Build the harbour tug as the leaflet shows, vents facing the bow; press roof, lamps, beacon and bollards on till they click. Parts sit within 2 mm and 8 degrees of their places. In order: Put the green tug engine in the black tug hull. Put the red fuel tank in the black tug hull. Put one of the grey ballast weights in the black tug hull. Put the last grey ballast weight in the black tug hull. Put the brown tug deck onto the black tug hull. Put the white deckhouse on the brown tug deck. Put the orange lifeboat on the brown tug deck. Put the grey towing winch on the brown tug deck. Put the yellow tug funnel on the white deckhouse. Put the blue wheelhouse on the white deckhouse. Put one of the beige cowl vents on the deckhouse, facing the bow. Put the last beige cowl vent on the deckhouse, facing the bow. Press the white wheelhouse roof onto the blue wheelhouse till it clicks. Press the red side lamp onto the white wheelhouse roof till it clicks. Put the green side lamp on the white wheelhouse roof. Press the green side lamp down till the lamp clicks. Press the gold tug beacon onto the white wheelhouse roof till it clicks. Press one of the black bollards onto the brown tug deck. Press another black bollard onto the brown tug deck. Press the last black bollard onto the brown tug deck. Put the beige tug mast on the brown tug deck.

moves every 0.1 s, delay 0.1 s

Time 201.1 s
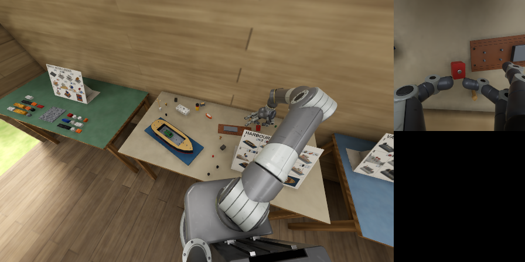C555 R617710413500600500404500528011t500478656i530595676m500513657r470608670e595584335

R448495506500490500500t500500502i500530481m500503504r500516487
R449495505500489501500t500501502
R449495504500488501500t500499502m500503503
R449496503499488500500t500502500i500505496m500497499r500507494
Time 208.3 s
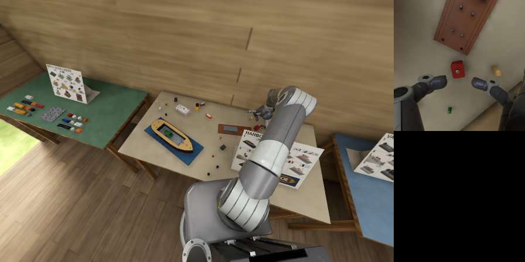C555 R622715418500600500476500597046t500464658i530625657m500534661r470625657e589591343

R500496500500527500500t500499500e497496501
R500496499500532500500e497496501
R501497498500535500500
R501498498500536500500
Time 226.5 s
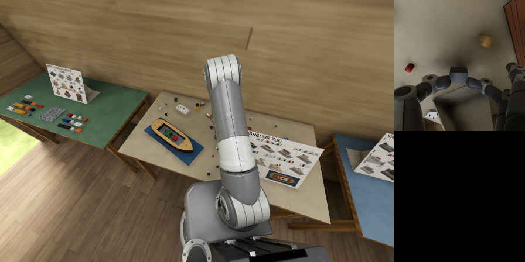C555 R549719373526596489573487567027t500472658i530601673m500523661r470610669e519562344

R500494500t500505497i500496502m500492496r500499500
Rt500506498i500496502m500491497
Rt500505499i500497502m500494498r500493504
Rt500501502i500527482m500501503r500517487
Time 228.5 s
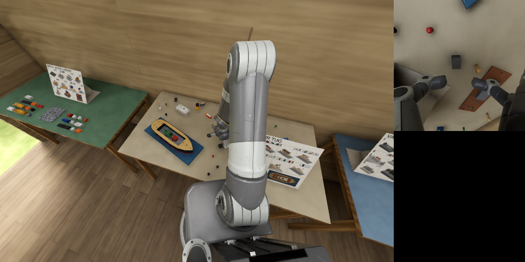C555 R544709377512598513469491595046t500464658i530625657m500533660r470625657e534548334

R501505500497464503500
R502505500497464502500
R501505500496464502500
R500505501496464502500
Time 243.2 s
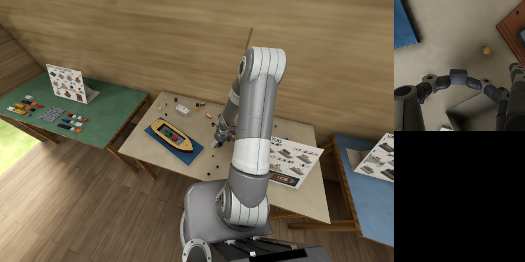C555 R542716373502600502581497558027t500472659i530606671m500522661r470598675e543554339

Ri500495503r500497501
hold
hold
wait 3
R495496500
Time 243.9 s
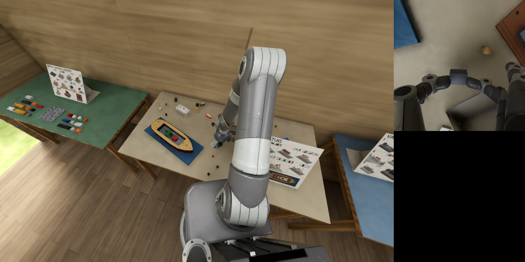C555 R542716373502600502581497558027t500472659i530600674m500522661r470594676e543554339

R489492501
R479489502500499499500
R471488502499497499500
R465488503499496500500
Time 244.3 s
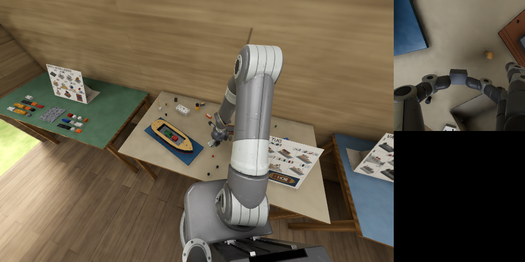C555 R535713374502600502581497559027t500472659i530600674m500522661r470594676e539552337

R462489503500496500500
R462489504500496500500
R461489504500495500500e484496495
R461490503500494501500e486497496
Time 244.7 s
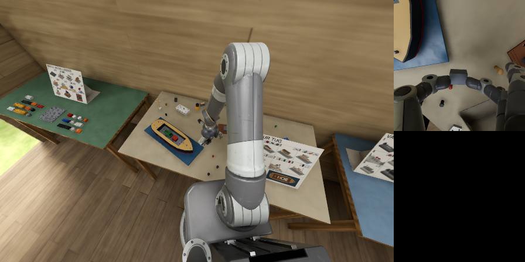C555 R518708376502600502577497564027t500472659i530600674m500522661r470594676e530549335

R462490503500494501500e484498496
R461491504500495500500e483499496
R461492504500495500500e483501496
R461492504500494500500
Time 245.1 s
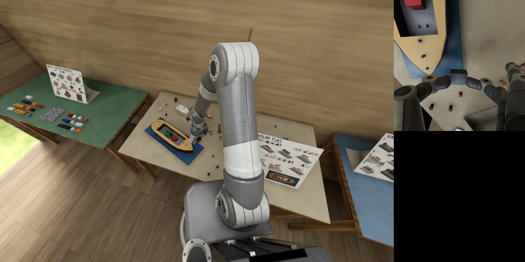C555 R501704377502600502571497570027t500472659i530600674m500522661r470594676e522549333

R461493503500495501500
R460496503500495501500
R461499504500495500500
R461504504500496500500
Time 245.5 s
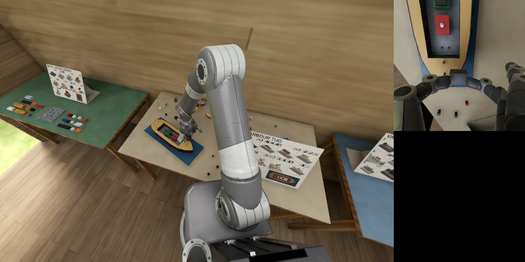C555 R483702379501600502565498576027t500472659i530600674m500522661r470594676e514550332

R465510503500497500500
R476516502
R488517501
R496511500
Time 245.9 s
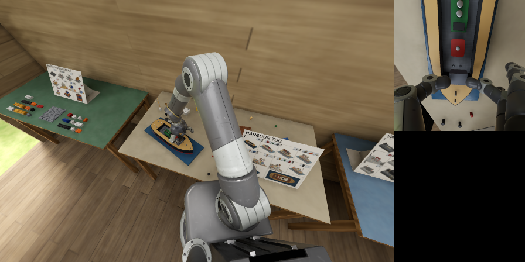C555 R471707380502600501562498578027t500472659i530600674m500522661r470594676e505556334

hold
hold
hold
hold
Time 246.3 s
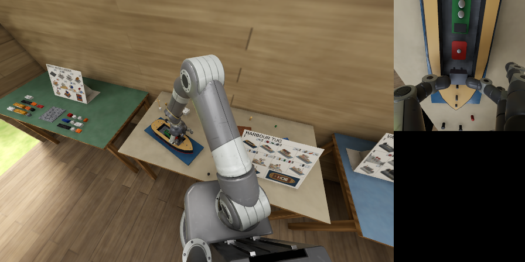C555 R470709380502600502562498578027t500472659i530600674m500522661r470594676e503558335

R500501500
R500504499
R500507499
R501509499
R500509500
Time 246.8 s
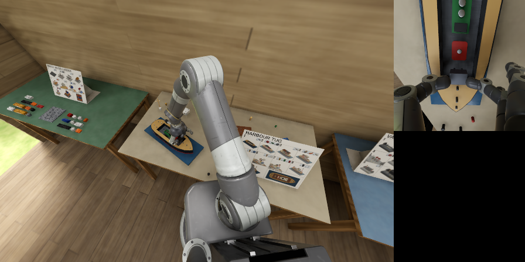C555 R470711380502600502562498578027t500472659i530600674m500522661r470594676e503559336

R500509500
R500507500
R500504499
hold
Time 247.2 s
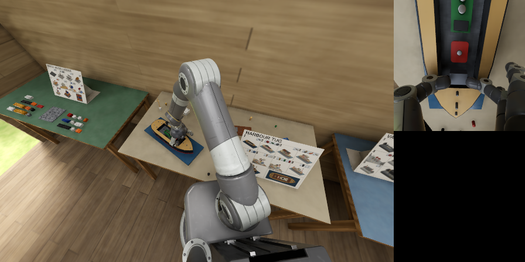C555 R470715379502600502562498578027t500472659i530600674m500522661r470594676e502562338

hold
Rt500504498m500494497
Rt500499500m500499500
Rt500498500m500502500
Rt500497500m500503500
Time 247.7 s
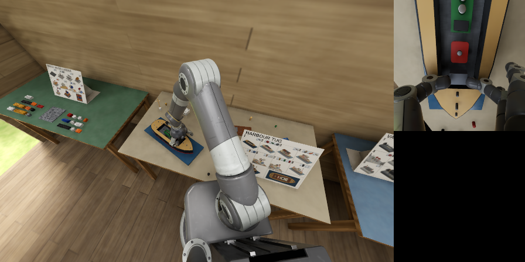C555 R470715379501600502562498578027t500472658i530600674m500522661r470594676e502562338

Rt500495500m500505500
Rt500494501i500507496m500506500r500509496
R500498500t500495500i500514491m500504499r500519490
R500495500i500518488r500520489
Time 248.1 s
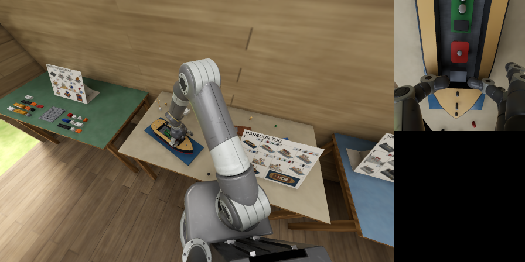C555 R470715379501600502562498578034t500469658i530601674m500527661r470596676e502562338

R500490500t500499500i500516488r500516490
R500487500t500503500i500510492r500510492
R500485500i500505495r500506495
R500485500i500505496r500505496
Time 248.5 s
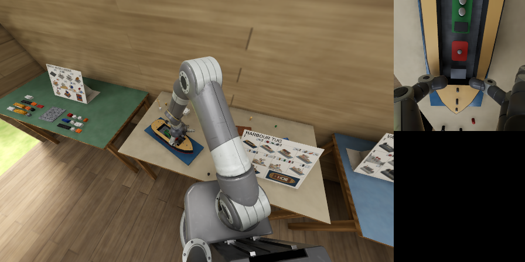C555 R470711379502600502562498578039t500466658i530619662m500529660r470617664e503559336

R500487500e508492497
R500489501r500505496e508493498
R501493501i500505496r500505496e504496498
Re501499499
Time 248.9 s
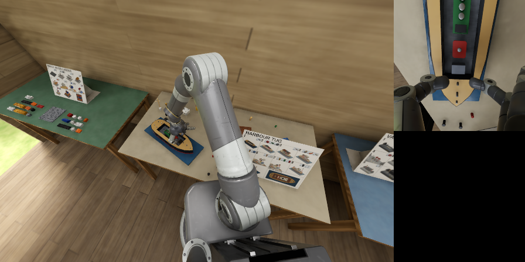C555 R470705380502600502562497578036t500469658i530622660m500529660r470621660e505555334

Ri500502498
hold
B500500501
B501500507
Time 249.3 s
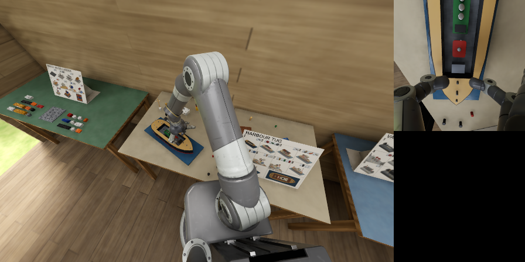C555 R470705379502600502562498578036t500469658i530625657m500529660r470624657e506555334

B502500520
B503500535
R498500499 B504500548
B506500558
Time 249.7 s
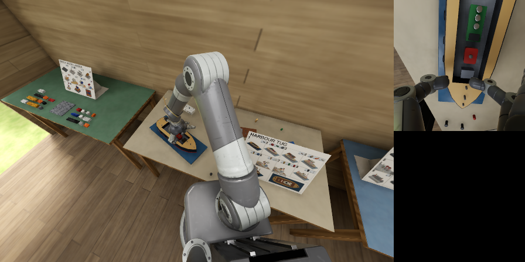C555 R470705379501600502562498578036t500469658i530625657m500529660r470625657e507555334

B507500566
R500500500 B507500572
B507500574
B507500574
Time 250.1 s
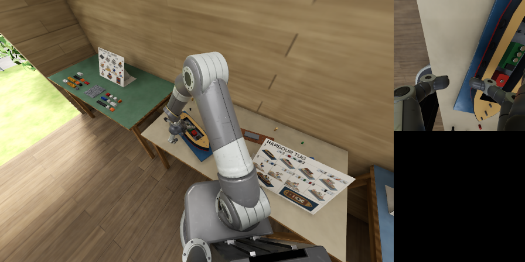C555 R470705379502600502562498578036t500469658i530625657m500529660r470625657e508555334

B507500570
B507500563
B506500554
B505500543
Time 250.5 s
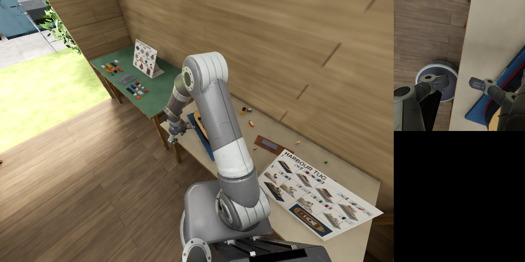C555 R470705379502600502562497578036t500469658i530625657m500529660r470625657e507555334

R501500500 B503500529
B502500514
R502500501 B503500498
B507500484
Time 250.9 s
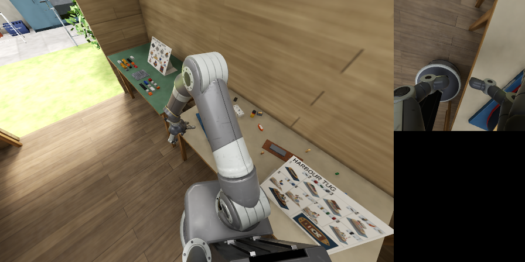C555 R470705379502600502562497578036t500469658i530625657m500529660r470625657e505555334

B512500472
R501500501 B517499462
R501500501 B521499453
R502500501500501501500 B525499446
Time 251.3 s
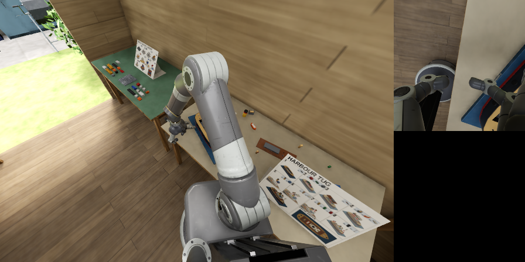C555 R470705380502600502562497578036t500469658i530625657m500529660r470625657e504555332

B529499439
B531498432
B532498428
B533498428
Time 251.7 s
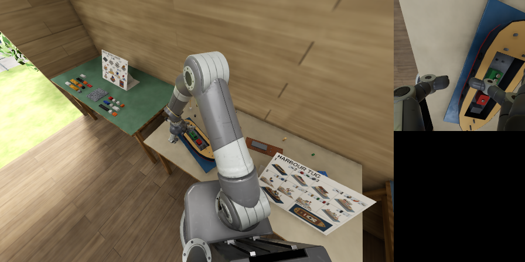C555 R471705380501600502563497578036t500469658i530625657m500529660r470625657e504555331

B532498428
B530498431
B528498437
B524499445
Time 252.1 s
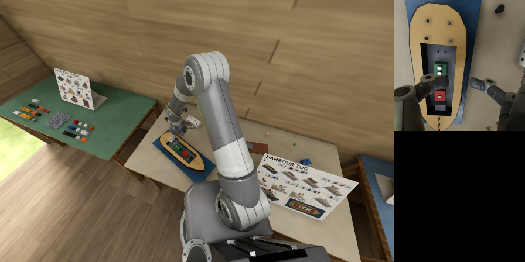C555 R470705379501600502563498578036t500469658i530625657m500529660r470625657e504555331

B520499455
B515499465
B510499476
R499500499 B504500488
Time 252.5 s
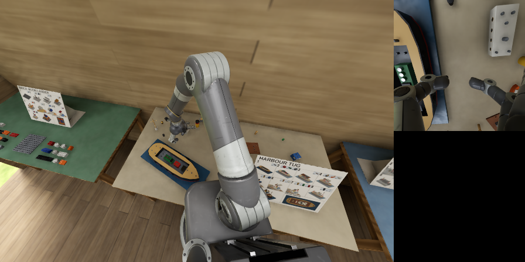C555 R470705379501600502563498578036t500469658i530625657m500529660r470625657e506555333

hold
R499499498
hold
hold
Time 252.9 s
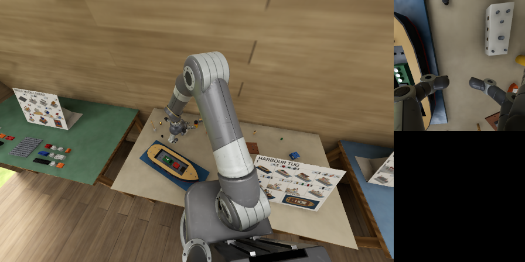C555 R470705379501600502563498578036t500469658i530625657m500529660r470625657e506555334

hold
hold
hold
R499495504500499500500
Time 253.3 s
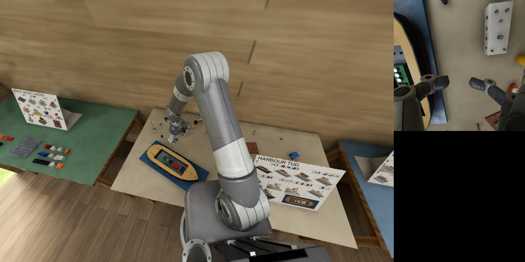C555 R470705379501600502563498578036t500469658i530625657m500529660r470625657e506555334

R496490509500497500500
R493490517500491499500
R490494523500484498500
R488499528500477497500
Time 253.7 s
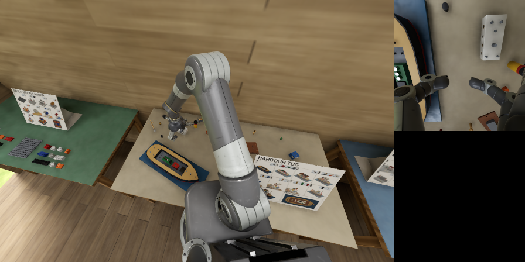C555 R468701385502600502555497584036t500469658i530625657m500529660r470625657e506555335

R487501530500472496500
R487502530500469496500
R487503529501467496500
R488504527502466496500
